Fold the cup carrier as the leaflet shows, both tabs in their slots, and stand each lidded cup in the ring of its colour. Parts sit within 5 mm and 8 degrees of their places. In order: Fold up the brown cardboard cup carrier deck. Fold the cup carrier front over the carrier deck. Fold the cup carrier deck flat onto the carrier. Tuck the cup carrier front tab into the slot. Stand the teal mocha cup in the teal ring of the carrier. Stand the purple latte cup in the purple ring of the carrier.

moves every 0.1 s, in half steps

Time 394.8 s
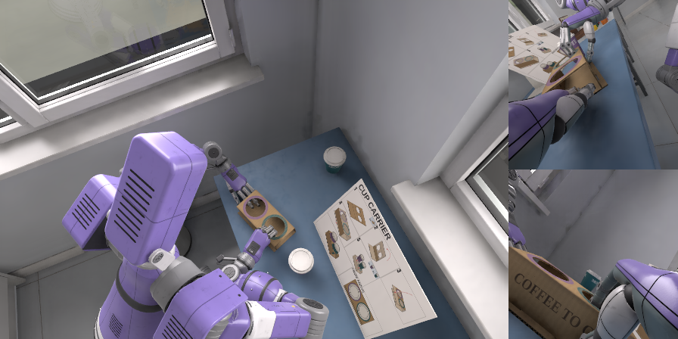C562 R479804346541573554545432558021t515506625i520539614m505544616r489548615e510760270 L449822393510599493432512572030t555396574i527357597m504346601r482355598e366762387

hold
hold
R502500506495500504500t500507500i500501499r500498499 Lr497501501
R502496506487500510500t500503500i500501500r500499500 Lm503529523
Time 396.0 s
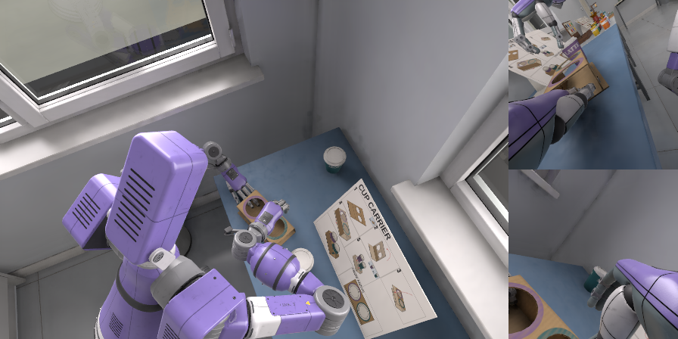C562 R490783358526592529549462579054t516500624i520568624m504571623r488572621e521743274 L450822392513599488432517572027t555396574i527358598m504350605r482357600e366762386

R569468575489488494500t500490500i501529503m499527503r500520503e525444522 L497504499496500502500i500499499
R571470576489488494500t500488499i501526501m500525501r500522501e519448525 L497502497496500500500r497498498
R569476575489486494500i500522499m500522500r500519500e513454525 L498504496498500501500m503519513r497498497
R570478577491486493500i500514499m500515500e510458528 L499504498498500501500m503515510
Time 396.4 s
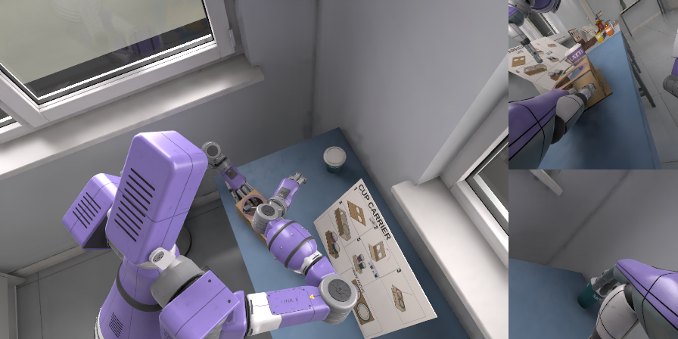C562 R504777374528593523539467586096t516488623i521602625m504602625r488600622e525732279 L450821391517597484433524570023t555396574i527357597m504359613r482358600e366763386

R572482578491488493500i500507499r500510499e506462534 Lm504512508
R572486578491488493500e501466539 Lm504508506r497497496
R572488578491486493500e497468545 L498504501m504506505r497496496
R571496576491486493500e492474549 Lm504505504r497496495
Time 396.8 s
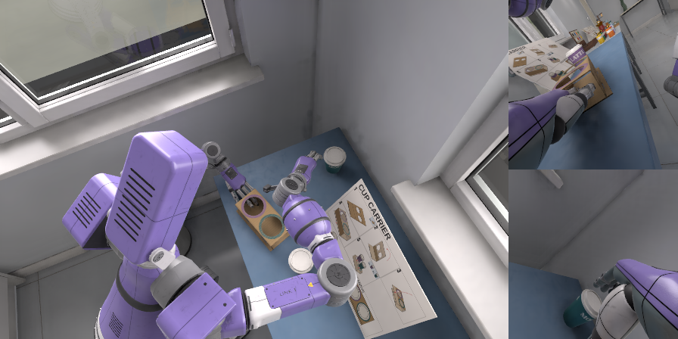C562 R520774390531593519529472592096t516487623i521605625m504606625r488607622e526724288 L450821391517597483433524570024t555396574i527357597m504358613r482356598e366763385

R571500576491488493500e487478556 Lm504504503
R571504576489488494500e481480562
R571510576488486492500e473484570 Lm504503502
R571514574490488491500e465488576 Lm504502501r497498498
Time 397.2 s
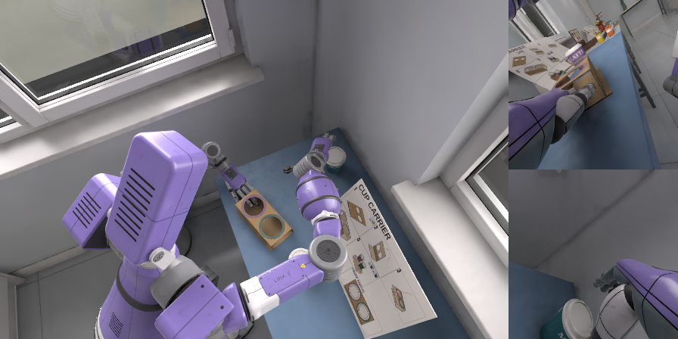C562 R535774407533593514519479596096t516487623i521604625m504606625r488607622e522719301 L450821391517597483433524570024t555396574i527357597m505357612r482355597e366763385

R559512562492490492500 Lm504501501r497499499
R542512543496492495500 Lm504500500
R524510520 Lm503500500
R509508505 Lm501498498
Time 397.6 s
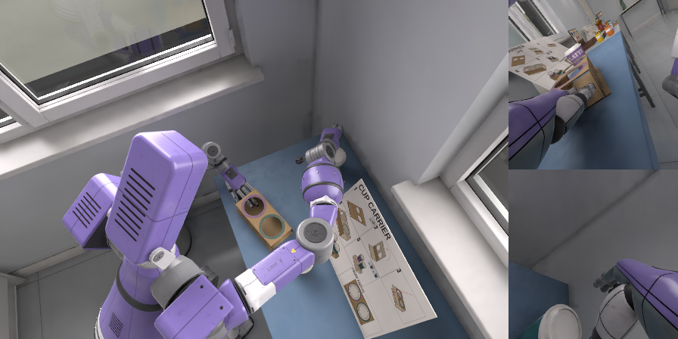C562 R542776414535593513514481597096t516487623i521604625m504606625r488607622e515718312 L450821391516597483433523570025t555396574i527357597m507355610r481354596e366763385

R502504499499500498500 Lm500497497r499500500
R500504500 Lm500497497
Lm498494494r501501501
Lm497494494r502501501
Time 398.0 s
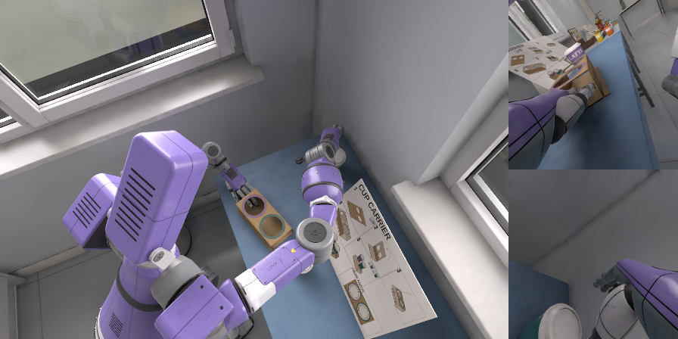C562 R543776415535593513514481597096t516487623i521604625m504606625r488607622e515718312 L450822391516597484433523570028t555396574i527357597m506350605r481355597e366763386

Lr502501501
hold
hold
hold
R500500500
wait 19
R500502500 L498500501
R500512500 L486498508
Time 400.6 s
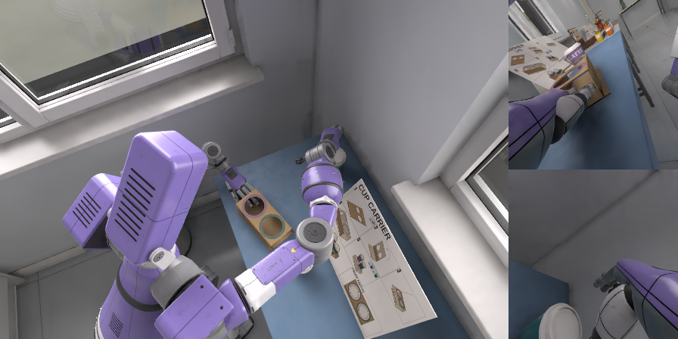C562 R543776414535593513514481597096t516487623i521604625m504606625r488607622e515718313 L450822391515597484433522570029t555396574i527357597m504347602r482355597e366763386

R500526500 L473492518503500503500
R498542501 L460484534508500508500
R498554501 L456472549511500511500
R500558500 L468450557514500512500
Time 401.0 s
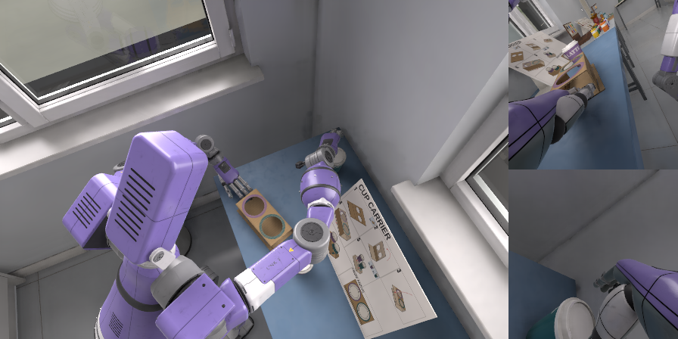C562 R542786415535593512514482597096t516487623i521604625m504606625r488607622e513723314 L441817400510599490432514572029t555396574i527357597m504347602r482355597e361759388

R501558497 L490432563514500512500
R500544500 L527436563508500509500
R502534499 L553446564
R500520500 L558458554
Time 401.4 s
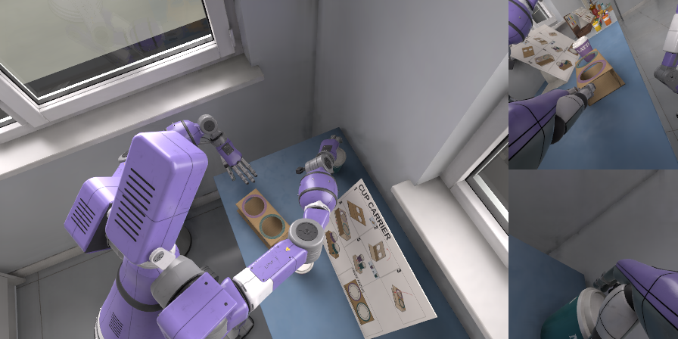C562 R542795414535593513514482597096t516487623i521604625m504606625r488607622e510729316 L447804414505600495431507572029t555396574i527357597m504347602r482355597e368753396

L542470539
R500500500 L523484518
hold
L501500502
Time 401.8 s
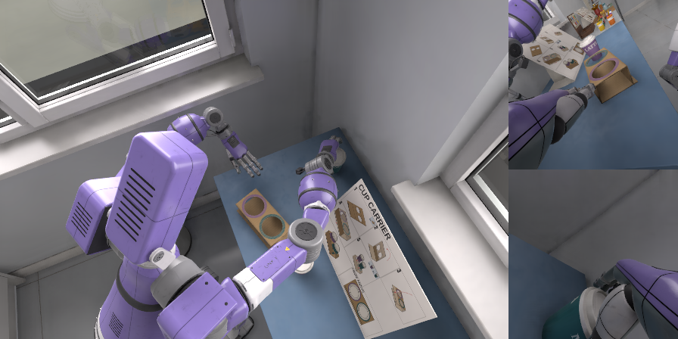C562 R542795414535593513514481597096t516487623i521604625m504606625r488607622e509730316 L452801417505600495431507572029t555396574i527357597m504347602r482355597e376751398

hold
L500500500
hold
hold
R499498498
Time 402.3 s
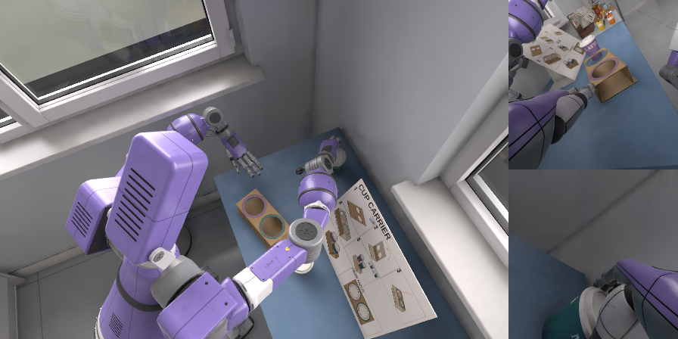C562 R542795414535593513514481597096t516487623i521604625m504606625r488607622e509730316 L452801417505600495431507572029t555396574i527357597m504347602r482355597e376751398

hold
hold
R500500500
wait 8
Rt500503501i500499500m500499500
Rt499512502i500494501m500494500r500494500
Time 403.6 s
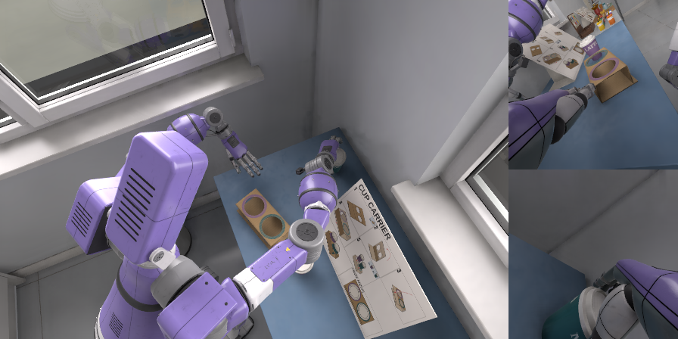C562 R542795414535593513514481597096t516487623i521604625m504606625r488607622e510729315 L451801417505600495431507572029t555396574i527357597m504347602r482355597e376751398

Rt499517502i500489501m500488500r500488500
Rt500515501m500488500r500488500
Rt500511500i500507498m500488500r500488500
Rt500499500i500506499m500501500r500497500
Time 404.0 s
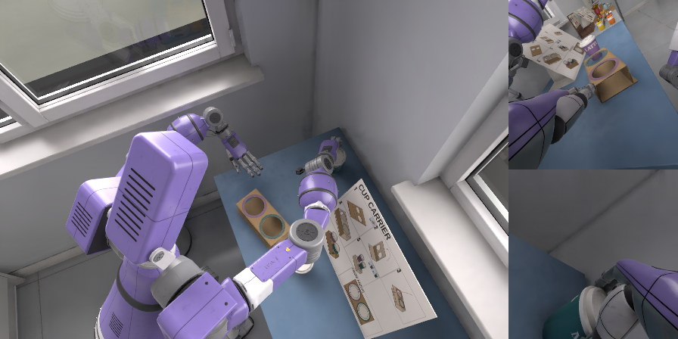C562 R542795414535593513514481597078t515503625i521595626m504595625r488593622e510729315 L452801417505600495431507572029t555396574i527357597m504347602r482355597e376751398

Rt500506500i500500501m500499500
Rt500514501i500490502m500497500
Rt500518500i500489501m500495500r500499500
Ri500492501r500498500
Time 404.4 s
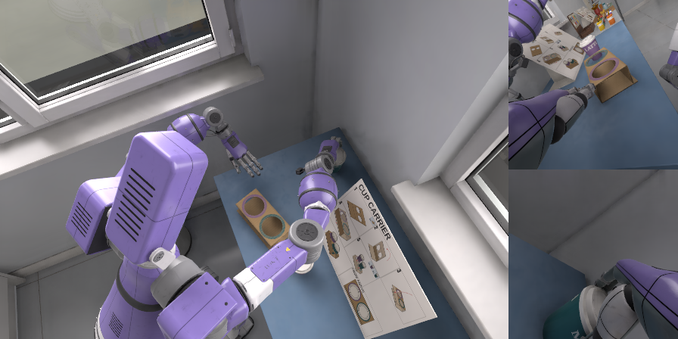C562 R542795414535593513514482597075t515505625i521594627m504595625r488593622e510729315 L452801417505600495431507572029t555396574i527357597m504347602r482355597e376751398

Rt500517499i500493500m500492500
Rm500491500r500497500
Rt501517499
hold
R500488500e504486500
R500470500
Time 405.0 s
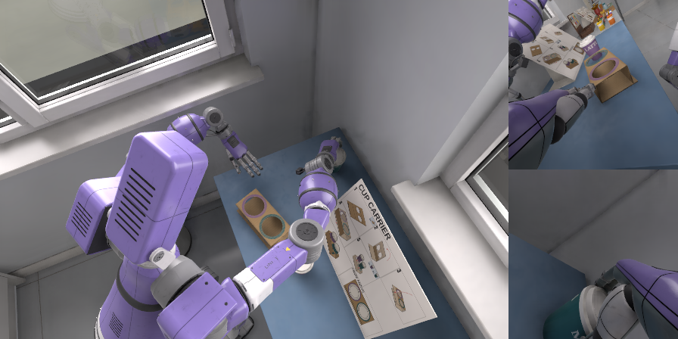C562 R542795414535593512514482597074t516505625i521593626m504595625r487592622e510728315 L452801417505600495431507572029t555396574i527357597m504347602r482355597e376751398

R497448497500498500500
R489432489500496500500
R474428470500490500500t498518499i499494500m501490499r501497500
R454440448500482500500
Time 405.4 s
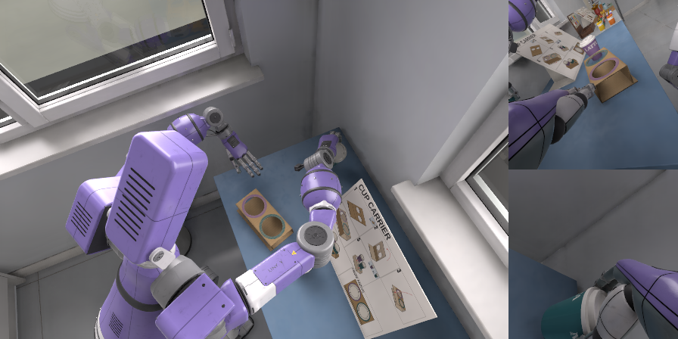C562 R541784413536593513512481598073t517506625i521592626m503595625r487591622e517721309 L452801417505600495431507572029t555396574i527357597m504347602r482355597e376751398

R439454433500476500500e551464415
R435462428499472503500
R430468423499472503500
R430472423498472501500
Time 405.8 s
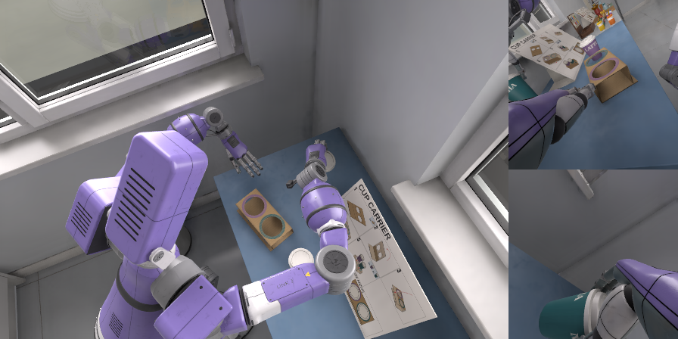C562 R526773397532592521492481598072t516506625i521590626m504595625r488591621e526715291 L452801417505600495431507572029t555396574i527357597m504347602r482355597e376751398

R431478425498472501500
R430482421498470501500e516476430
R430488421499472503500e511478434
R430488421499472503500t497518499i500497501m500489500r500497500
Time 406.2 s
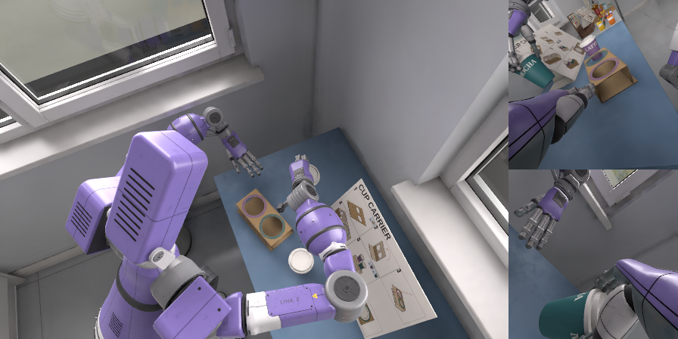C562 R511769380527592527472481594072t516506625i521590626m504595625r488591621e530711276 L452801417505600495431507572029t555396574i527357597m504347602r482355597e376750398

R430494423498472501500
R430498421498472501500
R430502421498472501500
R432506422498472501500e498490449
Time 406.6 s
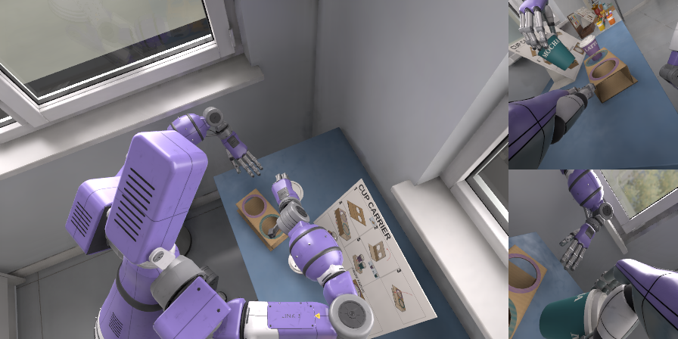C562 R497769364522593531453482587072t515506625i521590627m504595625r488591621e530710263 L452801417505600495431507572029t555396574i527357597m504347602r482355597e376750398

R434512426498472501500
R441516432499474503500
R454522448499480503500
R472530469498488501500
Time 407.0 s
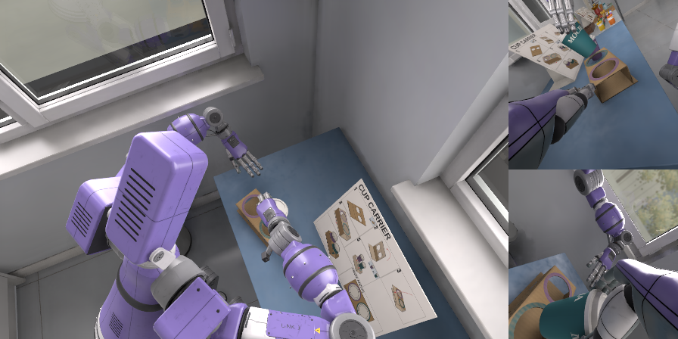C562 R484772350515593534439482577072t515506625i521590627m504595626r487591621e529711254 L451801417505600495431507572029t555396574i527357597m504347602r482355597e376751398

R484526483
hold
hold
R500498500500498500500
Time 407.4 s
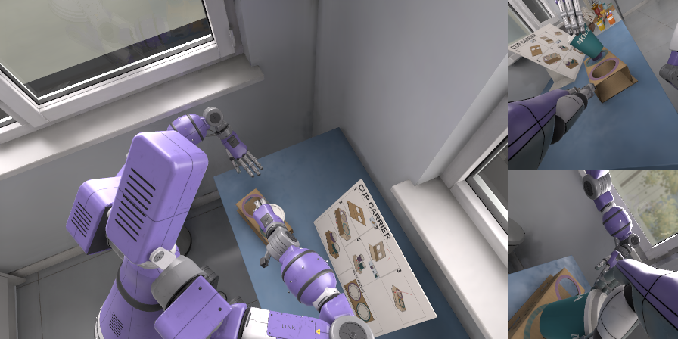C562 R482775348515593534437482576072t515506625i521590627m504595626r487591621e529713254 L452801417505600495431507572029t555396574i527357597m504347602r482355597e376751398

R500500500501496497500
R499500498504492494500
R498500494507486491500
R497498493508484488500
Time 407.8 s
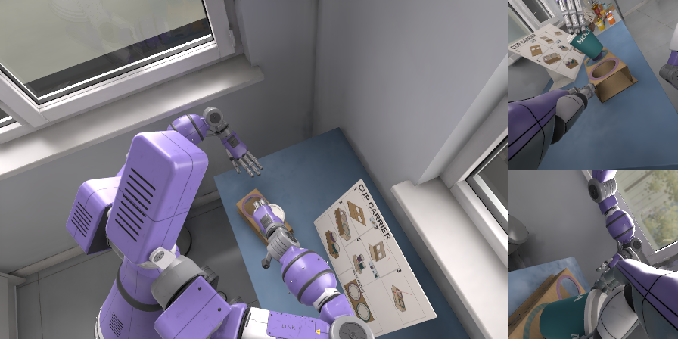C562 R482775348516591537432483571072t515506625i521590627m504595626r487591621e529712253 L452801417505600495431507572029t555396574i527357597m504347602r482355597e376751398

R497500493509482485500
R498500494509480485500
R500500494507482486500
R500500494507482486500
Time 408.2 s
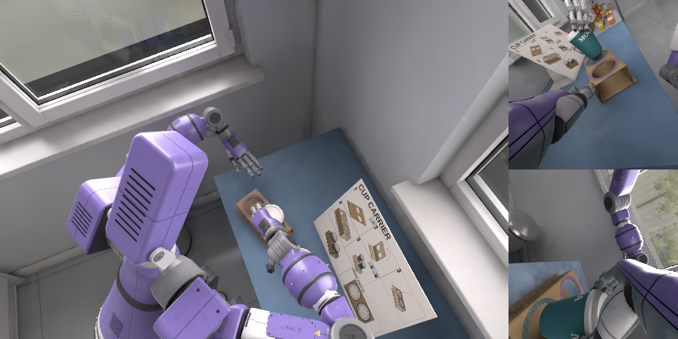C562 R482775347520587545421486560072t515506625i521590627m504595626r487591621e529710252 L452801417505600495431507572029t555396574i527357597m504347602r482355597e376751398

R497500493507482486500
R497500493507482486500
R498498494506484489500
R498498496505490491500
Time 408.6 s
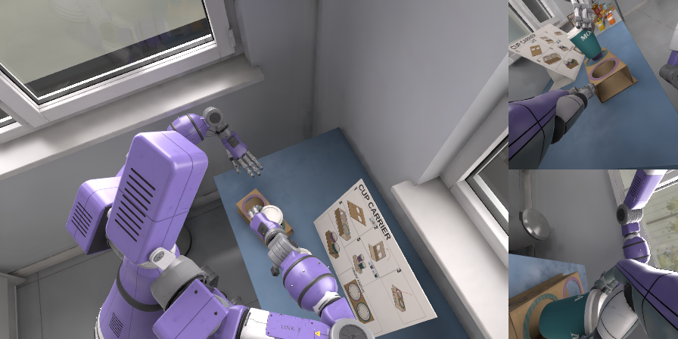C562 R482775346522582553413492549072t515506625i521590627m504595626r488590621e529708251 L452801417505600495431507572029t555396574i527357597m504347602r482355597e376751398

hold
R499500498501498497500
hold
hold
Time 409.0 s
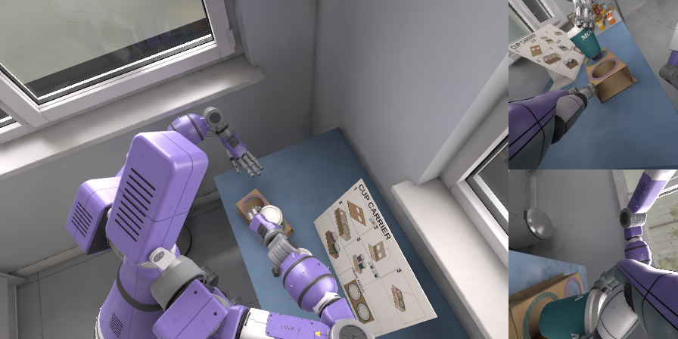C562 R482775345523581554412493547072t515506625i521590627m504595626r487590621e529708251 L452801417505600495431507572029t555396574i527357597m504347602r482355597e376751398

R500508504t499518499i500497500
R501520508501500497500
R501534508503500497500
R501544502
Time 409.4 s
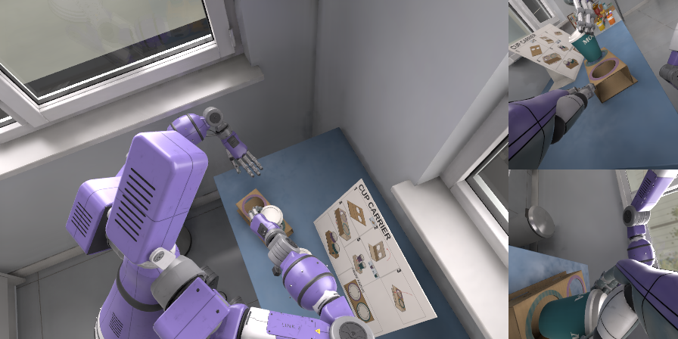C562 R482780347524580555412494547072t515506625i521590627m504595626r488590621e529712253 L452801417505600495431507572029t555396574i527357597m504347602r482355597e376751398

R499548498
R500548500
R500542500
R500534500
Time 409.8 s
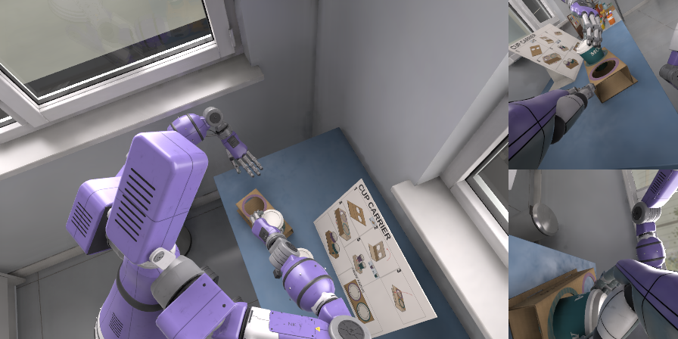C562 R482789347524580555412494547072t515506625i521590627m504595626r488590621e528720254 L452801417505600495431507572029t555396574i527357597m504347602r482355597e376751398

R499526498
R499520498
hold
hold
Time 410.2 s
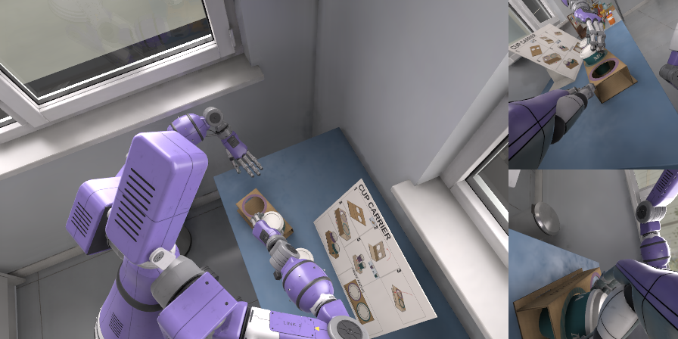C562 R482794347524580555412494547072t515506625i521590627m504595625r487590621e527723254 L451801417505600495431507572029t555396574i527357597m504347602r482355597e376751398

hold
R500500500
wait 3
Rt500515499i499498500m501490499
Rt500506500i500499500m500496500r500499500
Rt500499500i500501500m500501500r500501500
hold
Rt500498500i500502500m500502500r500502500
Rt500498500i500503500m500502500r500503500
Rt500495500i500505500m500505500r500505500
Rt500488500i500508500m500507500r500509500
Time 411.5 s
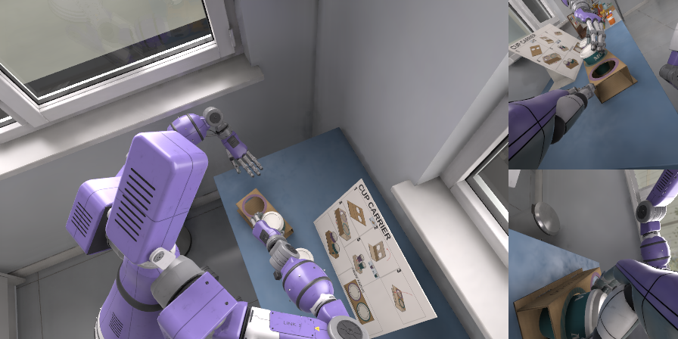C562 R482794347524580555412494547082t515501625i521595627m503600625r487595621e527723254 L452801417505600495431507572029t555396574i527357597m504347602r482355597e376751398

Ri500508499m500505500r500508500
Rm501501500r500506500
hold
hold
Rm500499500
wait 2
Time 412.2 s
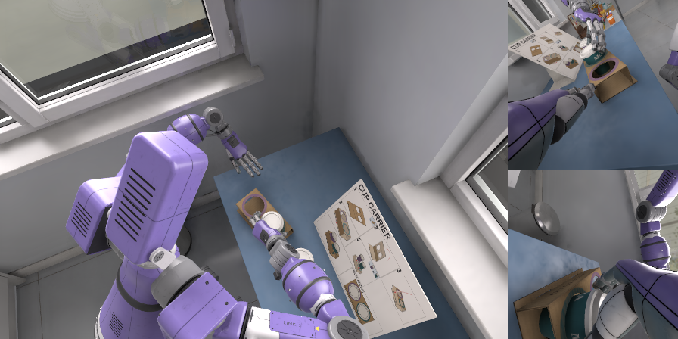C562 R482794347524580555412494547096t515492624i521602625m504602625r487603621e527723254 L452801417505600495431507572029t555396574i527357597m504347602r482355597e376751398

R500484500
R500464500
R504436498
R507414495498500501500
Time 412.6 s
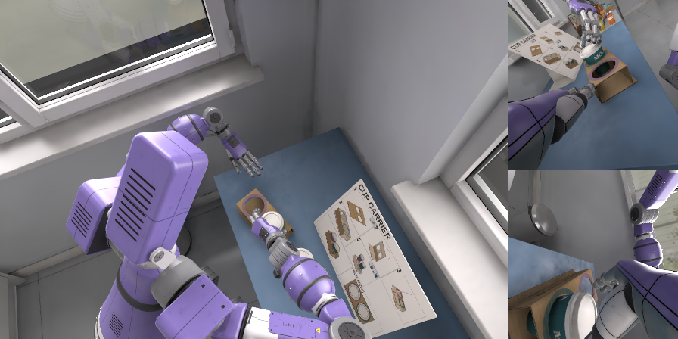C562 R482784346524580555412494547096t516492624i521602625m504602625r487603621e528717253 L452801417505600495431507572029t555396574i527357597m504347602r482355597e376751398

R521426474491502504500
R541460448483504505500e490420452
R555480435479508507500e481444434
R555494435479508507500e475482426
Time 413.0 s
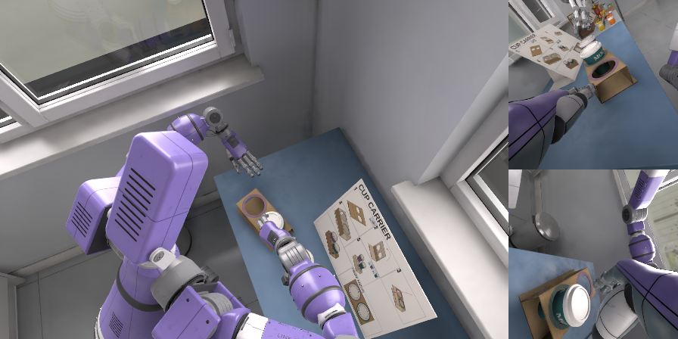C562 R491775335523587545414496551096t515492624i521602625m504602625r487603621e526702243 L452801417505600495431507572029t555396574i527357597m504347602r482355597e376751398

R556498433478506509500e467516416
R558500428478506509500e459534419
R558500426478506509500e459530428
R548500438481506506500e469518452
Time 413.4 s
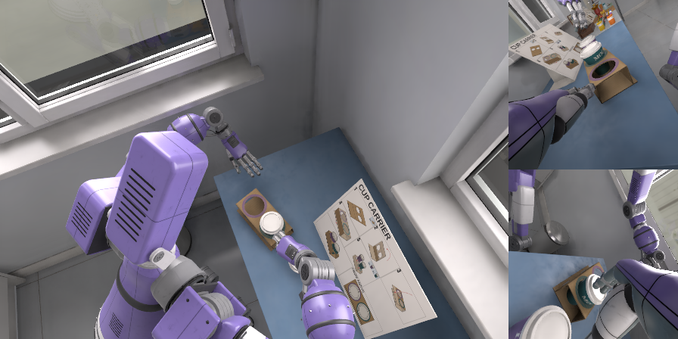C562 R502775320518593531416498555096t515492624i521602625m504602625r487603621e518707226 L452801417505600495431507572029t555396574i527357597m504347602r482355597e376751398

R534502457484504504500e482508473
R519502479e489504489
hold
hold
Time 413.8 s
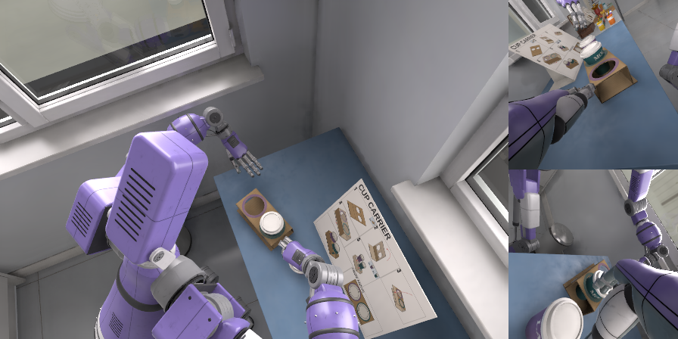C562 R506775316517595526417500556096t515492624i521602625m504602625r487603621e516708222 L452801417505600495431507572029t555396574i527357597m504347602r482355597e376751398

hold
R502512499t500496499i500504499m500504500r500504500
R503526501
R503542501
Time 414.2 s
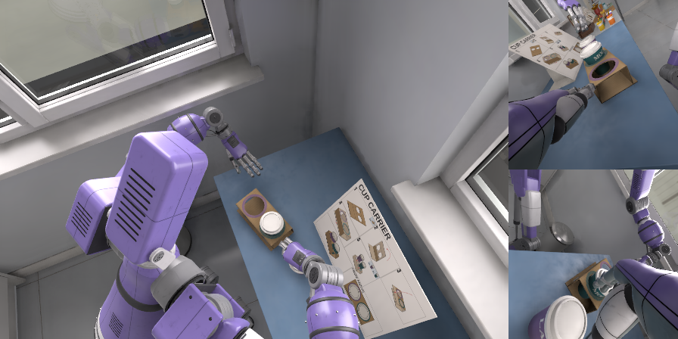C562 R506779316517595526417500556096t515488623i521604625m504606626r487606621e516708223 L451801417505600495431507572029t555396574i527357597m504347602r482355597e376751398

R500554500
R500558500
R500558500
R500546500
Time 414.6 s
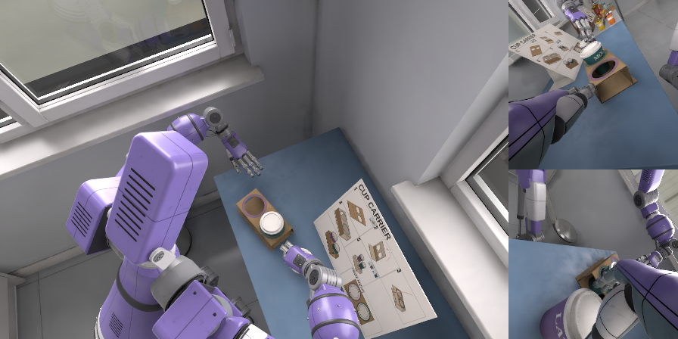C562 R506790316517595525417500556096t515488623i521604625m504606625r487607621e519709228 L452801417505600495431507572029t555396574i527357597m504347602r482355597e376751398

R499532498
R499516498
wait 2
R500500500t500503501i500497501m500498500r500497500
Rt500509502i500492501m500492500r500491500
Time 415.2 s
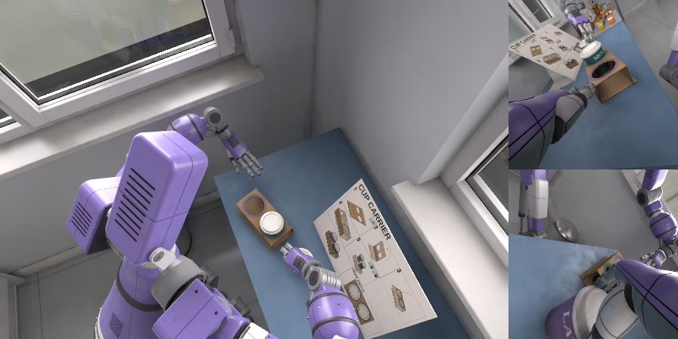C562 R506794316518595526417500556096t515488623i521604625m504606625r487606621e520710229 L452801417505600495431507572029t555396574i527357597m504347602r482355597e376751398

Rt500513501i500489500m500488500r500488500
Rt499512501m500488500r500488500
Rt499502500i500507498m500488500r500488500
Rt499501501i500506500m500501500r500498500
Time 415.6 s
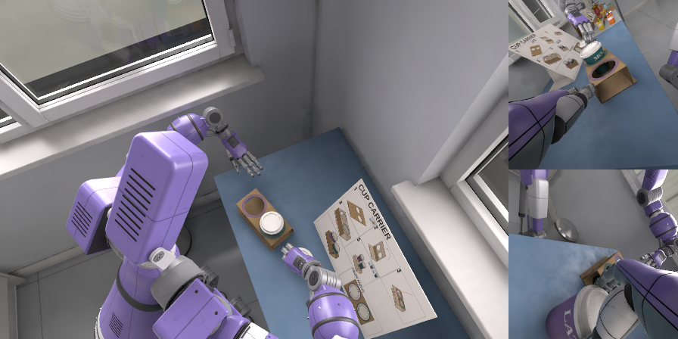C562 R506794316518595526417500556079t515500625i521595626m504592625r487591621e520710229 L452801417505600495431507572029t555396574i527357597m504347602r482355597e376751398

Rt500508501i500499501m500501500
Rt501519501i499489502m500501500
Rt501519500i500490501m500497499
Rt500515500i500492501m500494500
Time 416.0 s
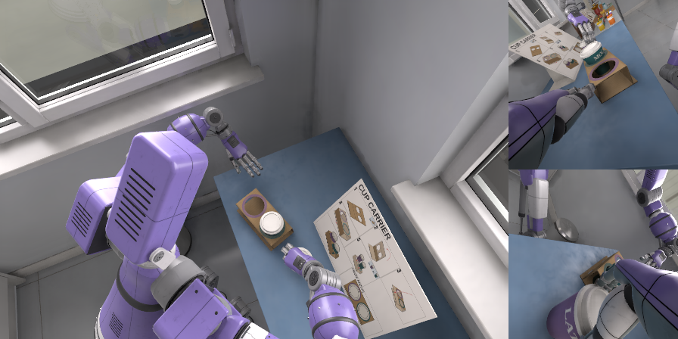C562 R506794316518595526417500556076t516505626i521596626m504595625r487593621e520710229 L452801417505600495431507572029t555396574i527357597m504347602r482355597e376751398

Ri500491501m500492500r500499500
R500500500i499491501m500491500r500498500
hold
R500496500t499514500m500492500
R500480500
R501460502
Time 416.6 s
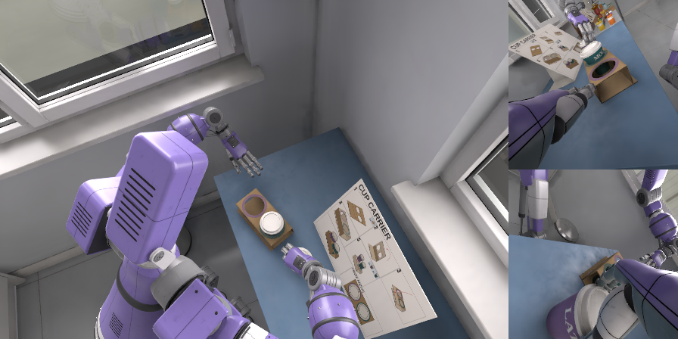C562 R506793316518595525417500556074t516504625i521594626m504593625r487592621e520710229 L452801417505600495431507572029t555396574i527357597m504347602r482355597e376751398

R498436505
R492416512500496500500
R481404527500488500500
R470404543500480500500
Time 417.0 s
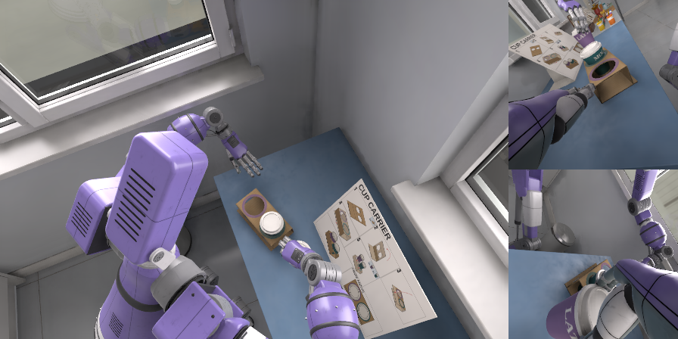C562 R504776319517595526415500552074t516504625i521594626m504593626r487592621e518708226 L452801417505600495431507572029t555396574i527357597m504347602r482355597e376751398

R462410555498476501500
R457418562498474501500
R452424570500470500500t498515500i500493501
R449434574501466502500
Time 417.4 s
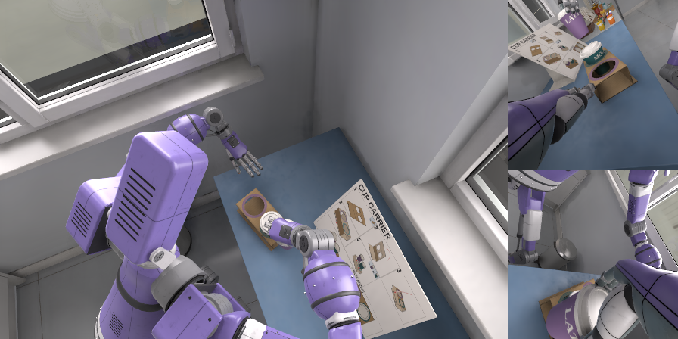C562 R495759332511595528406501535074t515504625i521594626m504593626r487592621e526702241 L452801417505600495431507572029t555396574i527357597m504347602r482355597e376751398

R444450582501464502500e528466618
R441472586500462500500r501497500e519470631
R440498589500460500500e508488638
R443522585500462500500e498508633
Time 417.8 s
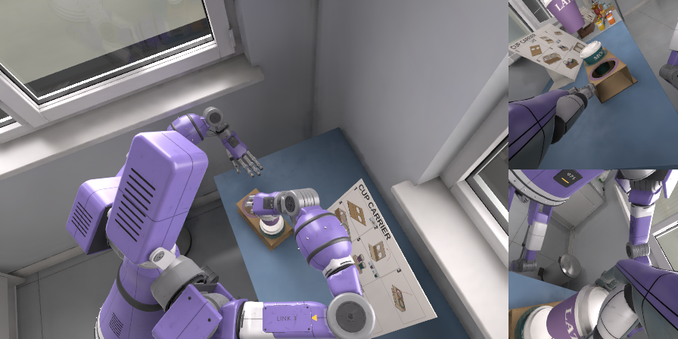C562 R484752347504595530401501511074t515505625i521594626m504593626r487591621e530696268 L452801417505600495431507572029t555396574i527357597m504347602r482355597e376751398

R446544582503464501500e488522627
R451560573503466501500e480534613
R460570560502472499500e477542594
R470572547500478500500e477546575
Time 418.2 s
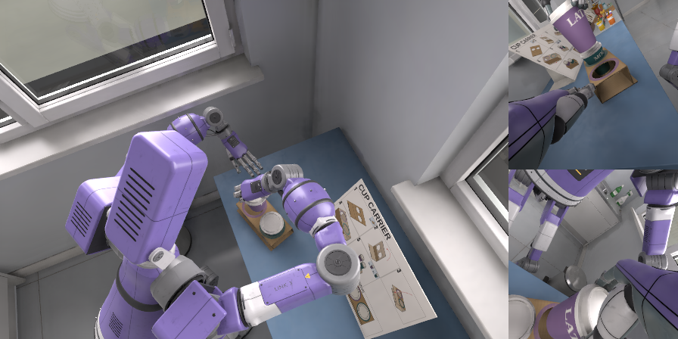C562 R472762364495595530401500484074t515504625i521594626m504593626r487591621e526703294 L452801417505600495431507572029t555396574i527357597m504347602r482355597e376750398

R481562527500488500500e484538544
R490546513502494499500e489528524
R497524503e497514508
R500508500e500504500
